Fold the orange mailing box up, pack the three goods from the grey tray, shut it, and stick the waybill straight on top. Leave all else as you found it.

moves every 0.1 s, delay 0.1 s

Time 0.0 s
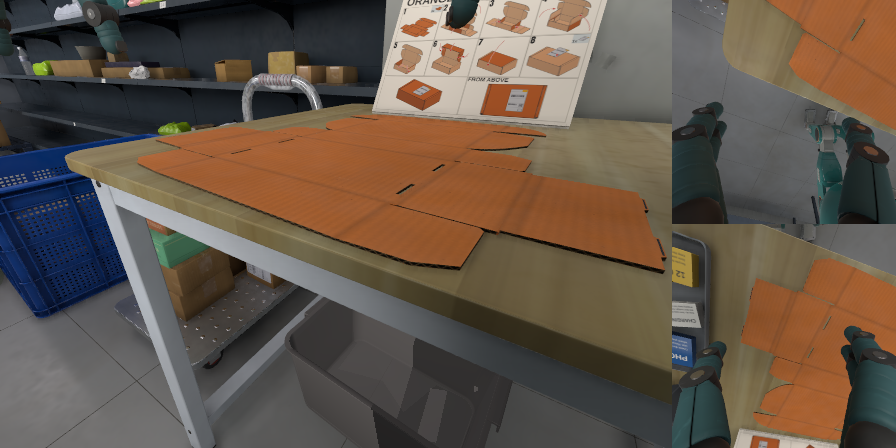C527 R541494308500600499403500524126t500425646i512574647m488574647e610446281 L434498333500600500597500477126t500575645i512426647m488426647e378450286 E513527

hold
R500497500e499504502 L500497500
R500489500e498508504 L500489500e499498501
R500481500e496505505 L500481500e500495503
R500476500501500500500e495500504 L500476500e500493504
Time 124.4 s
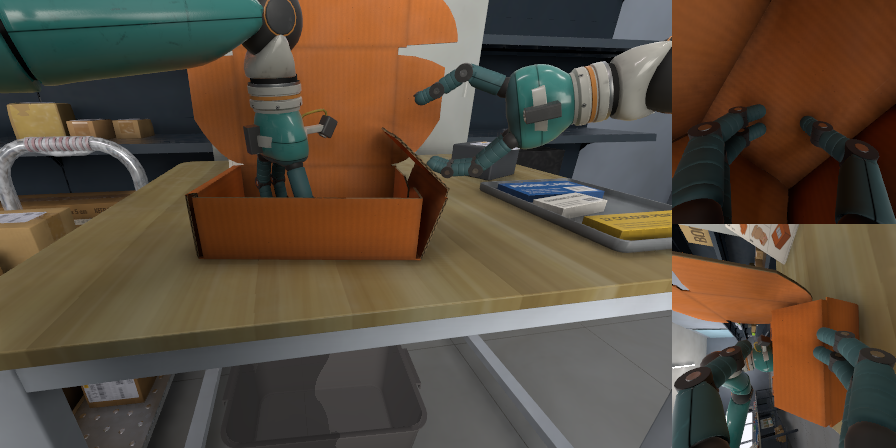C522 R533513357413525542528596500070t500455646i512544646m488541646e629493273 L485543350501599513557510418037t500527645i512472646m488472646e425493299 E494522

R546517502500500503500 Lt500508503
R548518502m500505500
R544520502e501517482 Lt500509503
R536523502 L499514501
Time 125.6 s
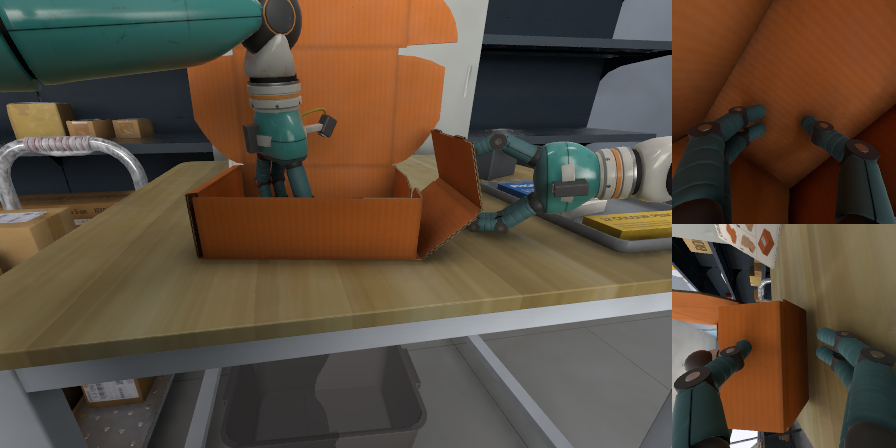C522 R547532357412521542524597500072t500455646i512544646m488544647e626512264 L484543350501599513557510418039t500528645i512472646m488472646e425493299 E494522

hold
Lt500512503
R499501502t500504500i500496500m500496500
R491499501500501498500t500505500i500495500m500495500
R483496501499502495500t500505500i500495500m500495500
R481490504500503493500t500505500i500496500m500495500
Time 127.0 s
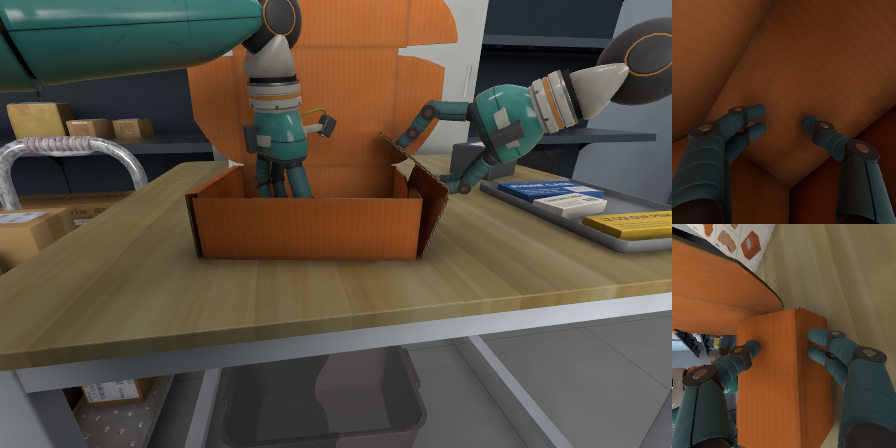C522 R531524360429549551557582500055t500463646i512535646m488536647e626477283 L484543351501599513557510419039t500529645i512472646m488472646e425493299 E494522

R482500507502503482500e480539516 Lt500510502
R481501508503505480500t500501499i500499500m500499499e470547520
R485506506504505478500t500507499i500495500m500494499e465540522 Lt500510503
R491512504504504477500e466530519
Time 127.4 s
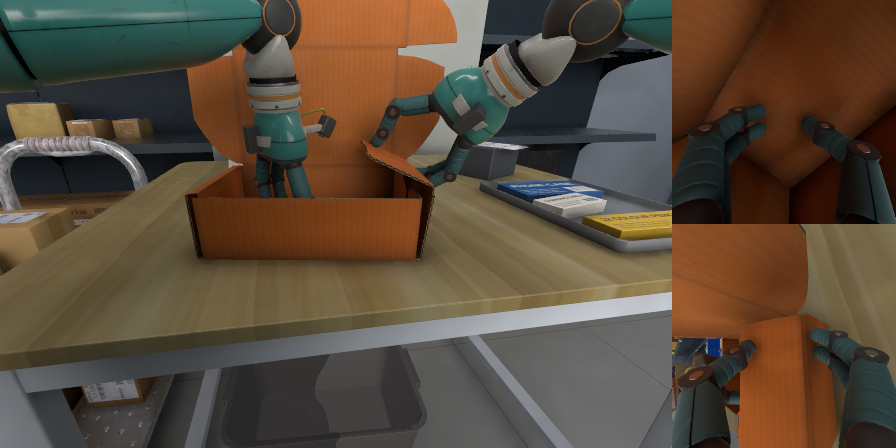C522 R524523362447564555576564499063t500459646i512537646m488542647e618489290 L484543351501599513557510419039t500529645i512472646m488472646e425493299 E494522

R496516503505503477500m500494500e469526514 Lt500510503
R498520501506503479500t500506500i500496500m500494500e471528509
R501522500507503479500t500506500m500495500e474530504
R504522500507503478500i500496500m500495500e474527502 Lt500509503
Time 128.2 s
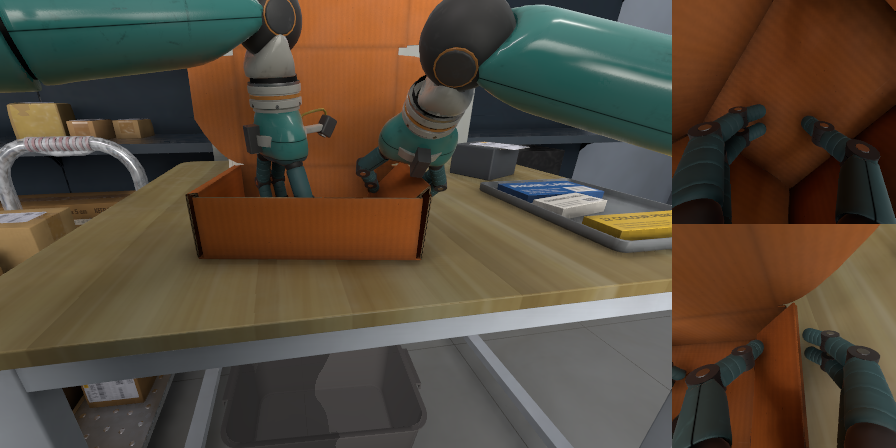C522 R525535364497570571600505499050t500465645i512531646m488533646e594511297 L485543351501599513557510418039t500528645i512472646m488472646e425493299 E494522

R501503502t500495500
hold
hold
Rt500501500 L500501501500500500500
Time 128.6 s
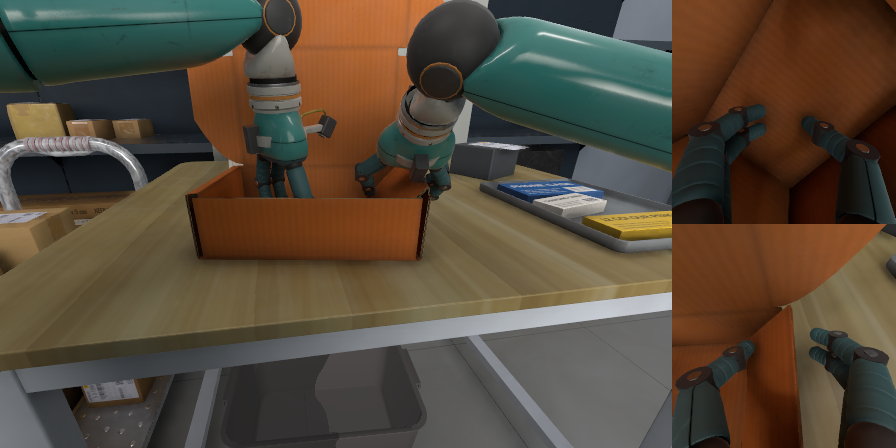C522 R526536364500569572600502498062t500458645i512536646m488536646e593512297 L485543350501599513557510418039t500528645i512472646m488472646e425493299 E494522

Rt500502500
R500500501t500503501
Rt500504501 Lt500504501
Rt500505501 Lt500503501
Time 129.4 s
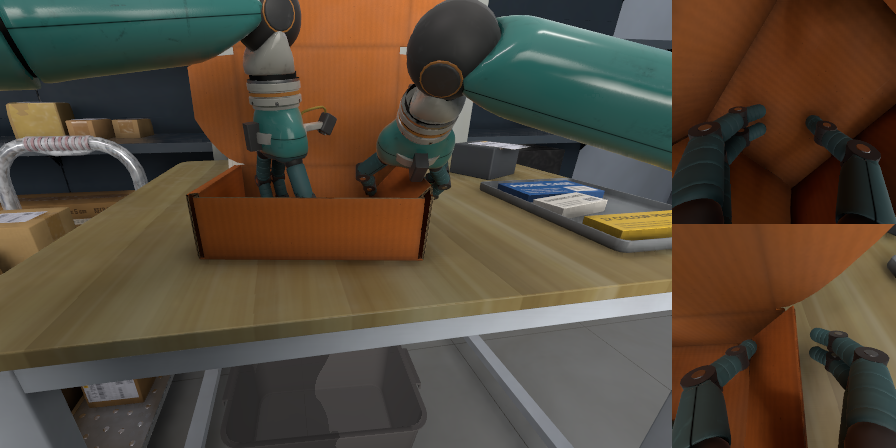C522 R526535364500570572600502498059t500461646i512537646m488536646e593512296 L485542350502599513557509418044t500533647i512472646m488472646e425493298 E494522

Rt500504499e498507497 L498517498502499503500t500498500
Rt500504499 L497518499t500498500
Rt500504499 L496517501501499502500
Lt500500501
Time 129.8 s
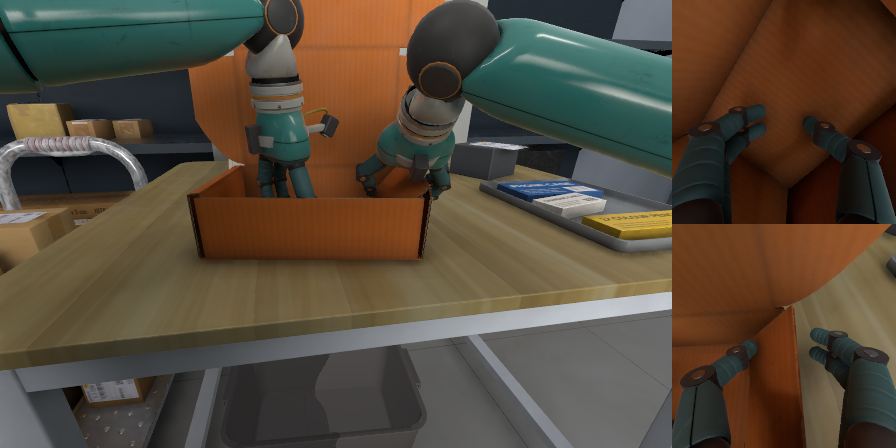C522 R526535365500569572600502498058t500461646i512537646m488536646e593513296 L485543350502599513557510419040t500530645i512472646m488472646e425493299 E494522

Rt500504499
Rt500501499i500495500m500495500
R501502501t500501500e499504497 Lt500500502
R501503501t500501500i500495500e498508495
Rt500501500i500495500m500495500e497509495
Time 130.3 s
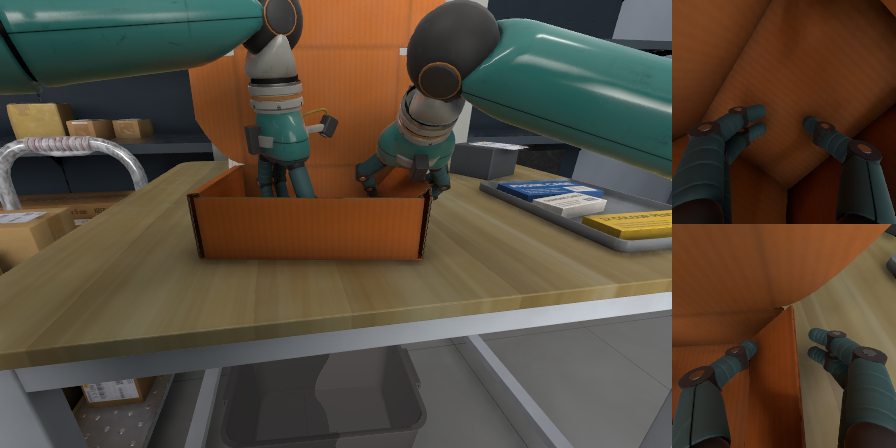C522 R526536364500569572600502498055t500460645i512533646m488533646e592515295 L485543350502599513558509419040t500529645i512472646m488472646e425494298 E494522

R500503501500500500500t500501500i500495500m500496500
R500503501i500495500m500495500e498508495 L495516502
R500503502500500501500i500495500m500496500e497510494
R500503502i500495500m500496500e496510494 Lt500500503
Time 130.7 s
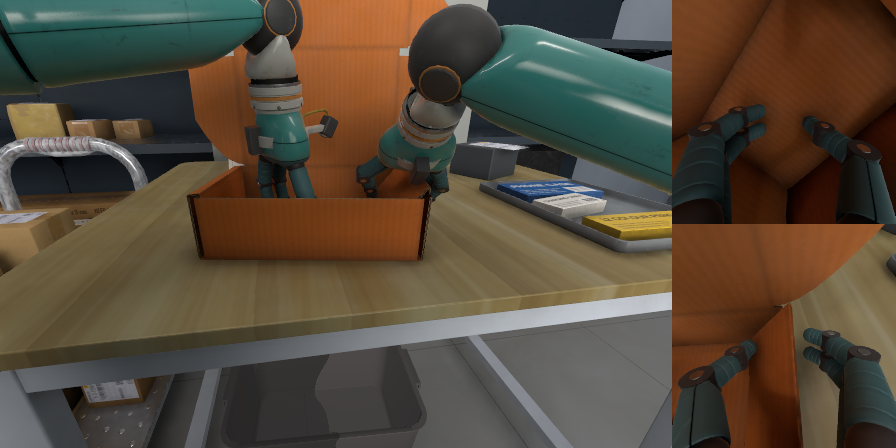C522 R526536364499569572600503498051t500460645i512528646m488529646e591518294 L485543350502599513557509419040t500529645i512472646m488472646e425494298 E494522

R501503502500500501500i500495500m500496500e498507495
R501502502500500502500i500495500m500496500e501505496
R501502502499500503500i500495500m500496500
R501501502499500504500t500501500i500495500m500496500
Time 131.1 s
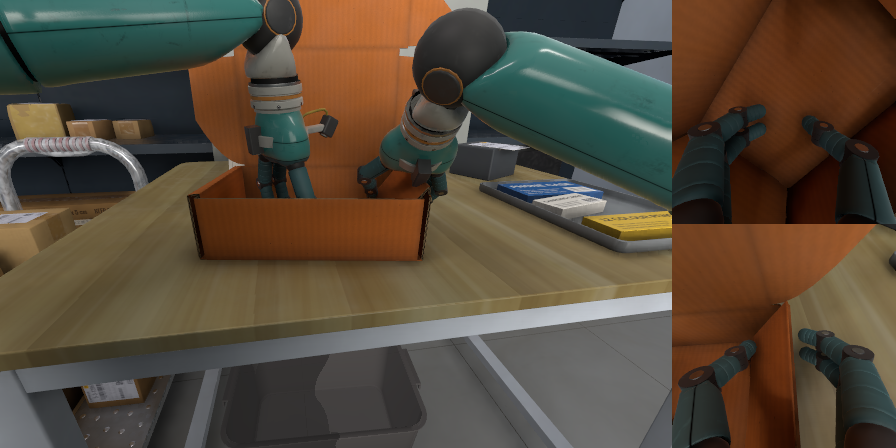C522 R526536364497569572600506498046t500460645i512522646m488524646e591521291 L485543350502599513557509419039t500529646i512472646m488472646e425494299 E494522

R501501502500500504500i500495500m500496500
R501501501500500504500t500501500i500495500m500496500
R501501502500500503500t500501500i500495500m500496500
Ri500495500m500496500
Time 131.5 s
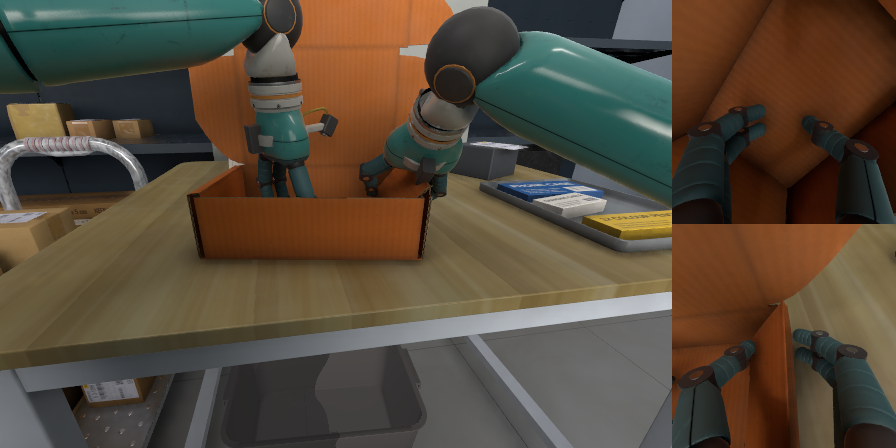C522 R527536364493569572599512498041t500459646i512516646m488519646e592522290 L485542350502599513557509419039t500529646i512472646m488472646e425494299 E494522

Rt500501500i500495500m500496500
Ri500499500m500496500
Rt500501500i500501500m500496500
Rt500503500i500497499m500499500 Lt500500501
Rt500512499i500491497m500494498
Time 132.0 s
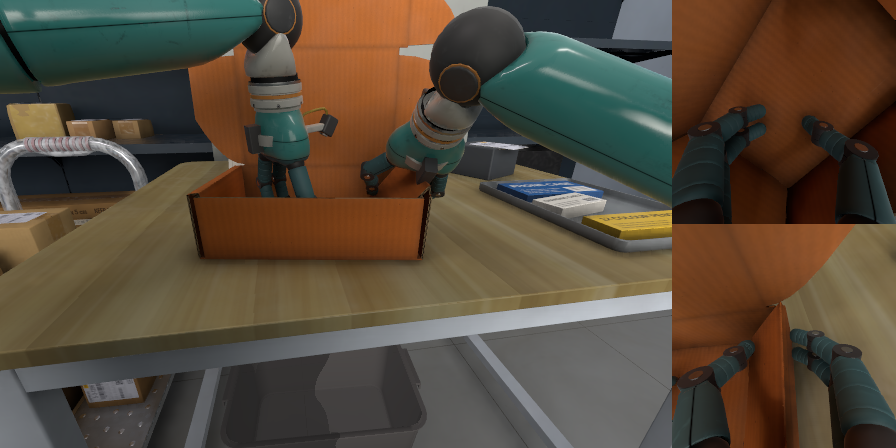C522 R527536364493569572599512498039t500458646i512514647m488515647e592522290 L485542350502599513557509419039t500529646i512472646m488472646e425494299 E494522

Rt500521496i500485494m500488495
Rt500523495i500483493m500484493 Lt500501501
R498502502t500516496
Rt500513497i500482493m500481493
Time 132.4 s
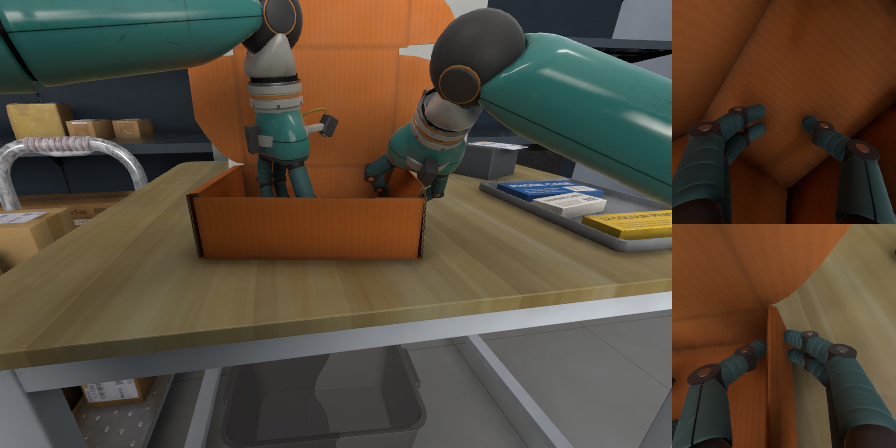C522 R527537365493569572599512498016t500475643i512507644m488510644e592522290 L485543350502599513557509419040t500529645i512472646m488472646e425494298 E494522

Ri500482493
Rm500482493
Rt500512496i500484493 Lt500501502
hold
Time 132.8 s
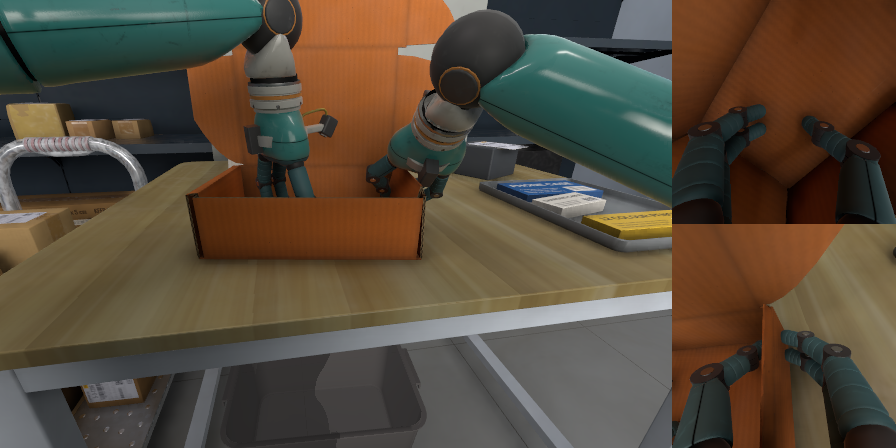C522 R528537365494569572599511498012t500475644i512503645m488506645e592522290 L485543350502599513557509419039t500529645i512472646m488472646e425494298 E494522

Rm500485493
Ri500486493
R494501500500499497500
R495503500500499492500
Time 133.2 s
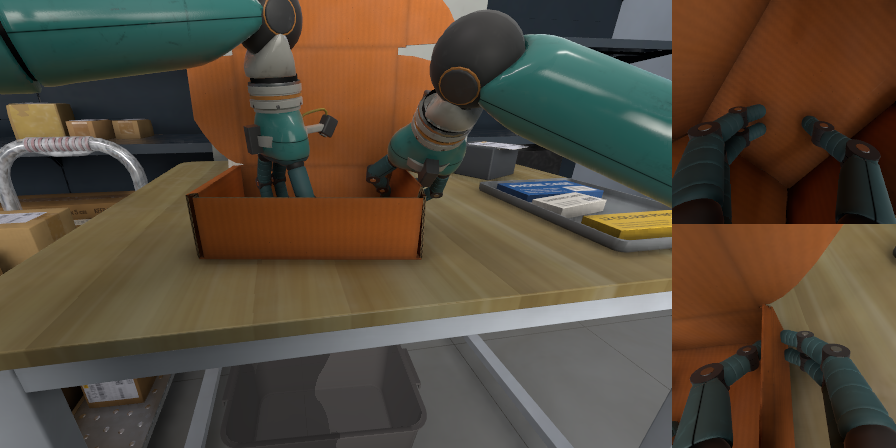C522 R528537365495569572600509498012t500476644i512503645m488506645e592522290 L485543350502599513557509419039t500529645i512472646m488472646e425494299 E494522

R495504500499499490500
R495505500499499489500i500485493
R495507500499499490500t500510497 Lt500501503
R495508500499499492500m500488494
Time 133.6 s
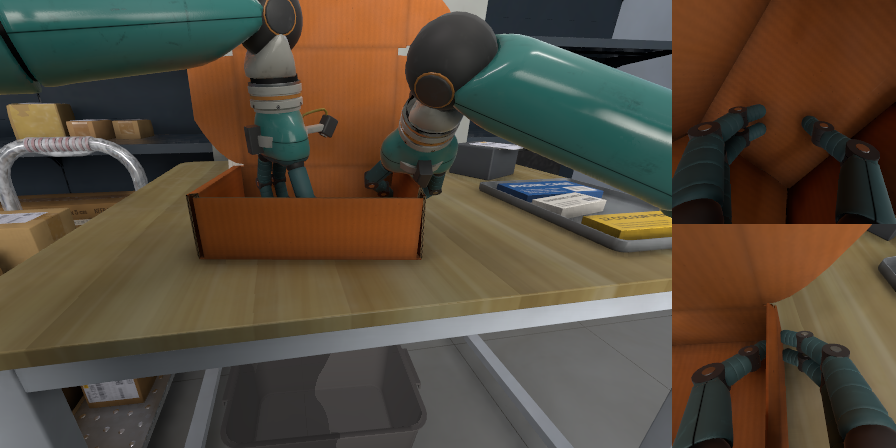C522 R528537365506568573600494498007t500479643i512502645m488503644e589520293 L485543350502599513557510419039t500528645i512472646m488472646e425494299 E494522

R495509500499499494500 Lt500502503
R495511500498499496500
R495511500
Rt500507498i500485492m500490495
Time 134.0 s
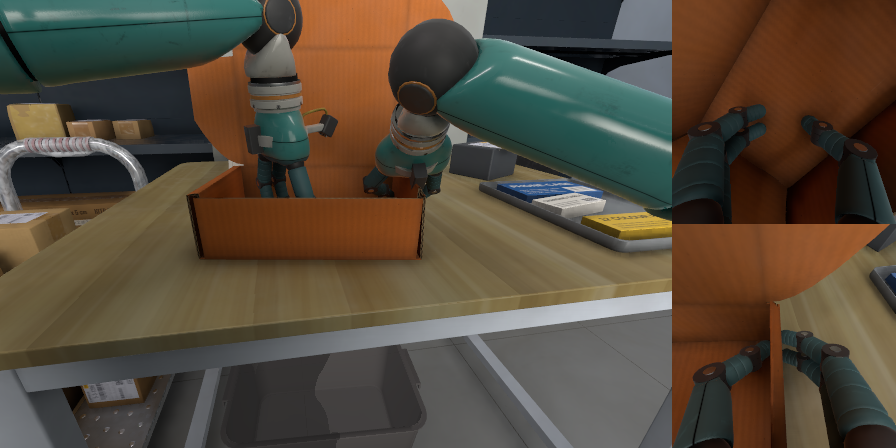C522 R528538365510568573599488497006t500480643i512503645m488502644e587519294 L485542350502599513557510419039t500528646i512472646m488472646e425494299 E494522

Lt500503501
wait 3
R495512500498499498500e498499501
R494514500498499496500t500505499i500486493m500491496
R494515500498499495500t500506498i500489495m500493497
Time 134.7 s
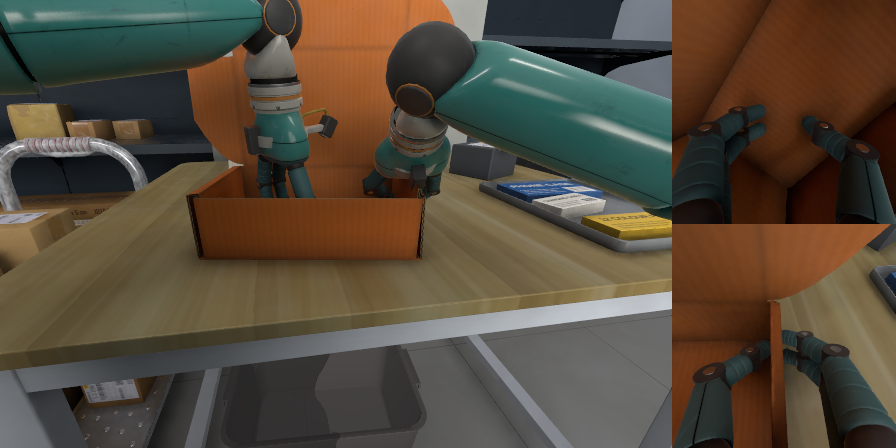C522 R528538365512568573599486497006t500479643i512503645m488502644e587519295 L485543350502599513558510419039t500529645i512472646m488472646e425494299 E494522

R495517500498499494500t500505498i500490495m500494497 Lt500503502
R495519500499499494500
R495521500499499495500t500504499m500495498
R496522500500499496500i500489495
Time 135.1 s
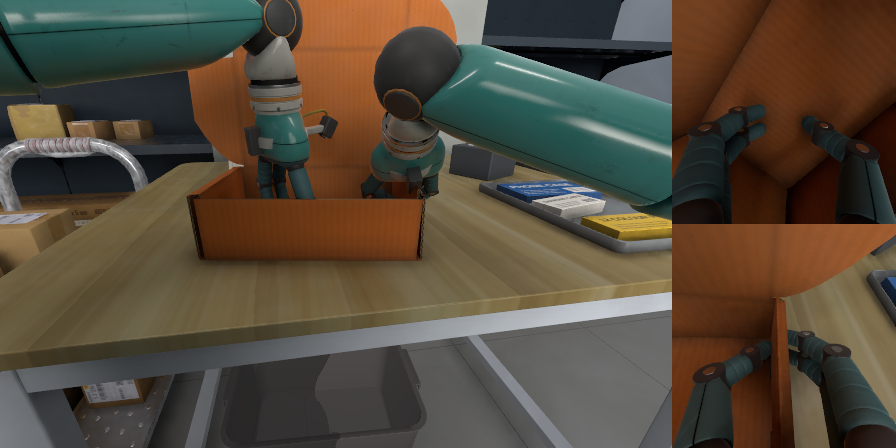C522 R528539365515568572598481498007t500480642i512505646m488503644e585518296 L485543350502599513558510419039t500528645i512472646m488472646e425494299 E494522

R496523500t500503499
hold
Rt500502500
R498520501t500501500
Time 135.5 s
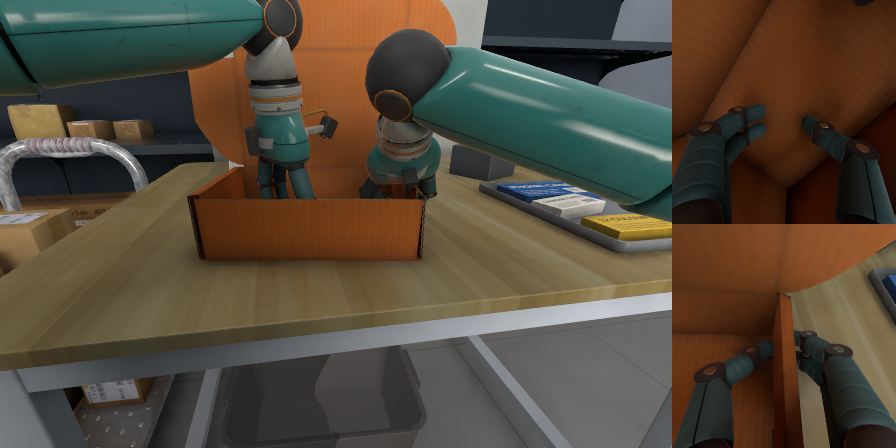C522 R527540365517570570598478498008t500481642i512507647m488505645e583518297 L485543350502599513558510419039t500528645i512472646m488472646e425494299 E494522

hold
hold
Ri500486494
Lt500504502
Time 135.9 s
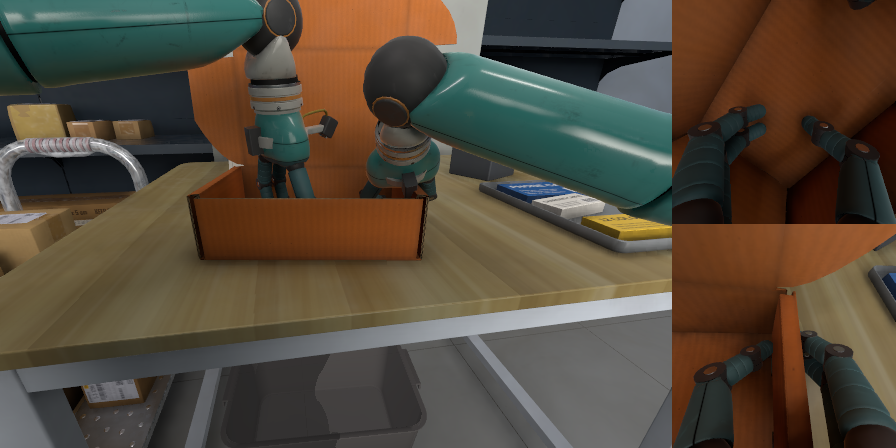C522 R528541365518570570597478497009t500480643i512507647m488505645e583519297 L485543350502599513558510419039t500528645i512472646m488472646e425494299 E494522

R497517501
R497518501503497502500
R498519501
R498520501503497502500
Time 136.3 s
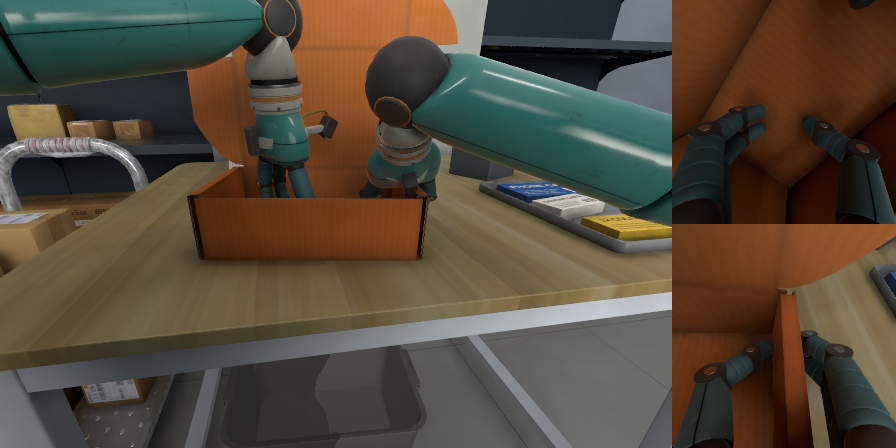C522 R528541365516570570598479498009t500481643i512508647m488505645e584519297 L485543350502599514558510419039t500529645i512472646m488472646e425494299 E494522

Lt500504503
hold
hold
hold
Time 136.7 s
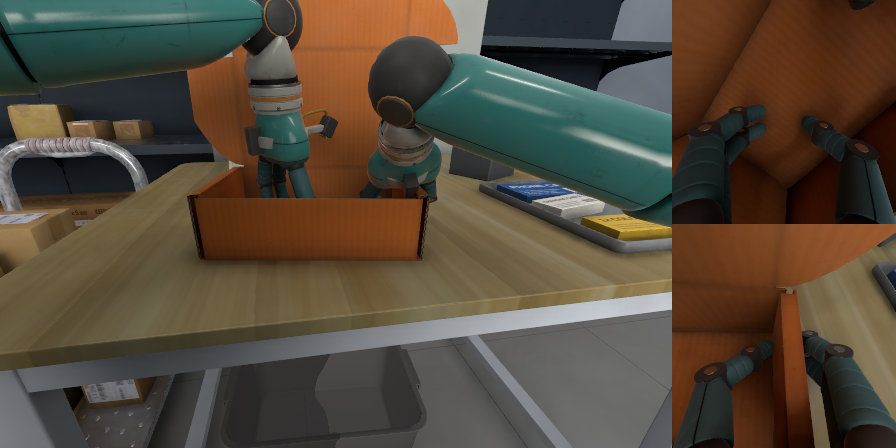C522 R528542365516570569598480498009t500481643i512508647m488506645e584519296 L485543350502599513558510419039t500528646i512472646m488472646e425494299 E494522

Lt500504502
hold
hold
R498513502504497501500 L496506502
